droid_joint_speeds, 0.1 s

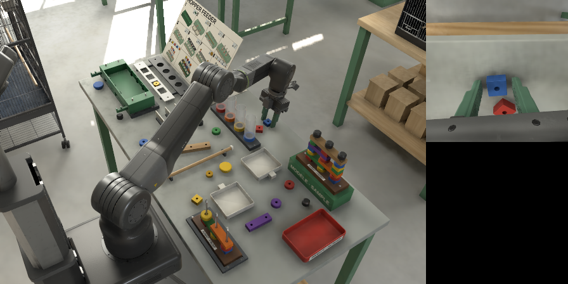R joints -23 78 25 3 87 17, 738 234 17, -17 -2 -98, 10 -99 0, 43. Torso joints 464. Base. Camera -89 -707 1143, 37 60 -71, 86 -51 1

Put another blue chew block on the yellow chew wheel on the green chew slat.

[0.00, 0.00, 0.00, 0.00, 0.00, 0.00, 0.61, 0.000, 0.000, 0.000, 0.00]
